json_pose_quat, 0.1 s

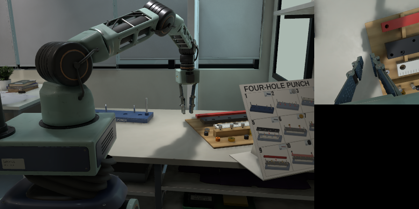R 612 -322 90, -1 0 -100, 27 -96 0, 24. Base. Camera -661 -278 439, 97 7 -25, 7 -100 -2
{"arm": {"position": [0.612, -0.322, 0.090], "rotation": [0.001, -0.990, -0.138, 0.003], "gripper": 0.024}, "base": [0.000, 0.000, 0.000]}

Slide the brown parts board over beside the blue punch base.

{"arm": {"position": [0.612, -0.322, 0.089], "rotation": [0.002, -0.990, -0.138, 0.003]}, "base": [-0.002, -0.026, -0.001]}
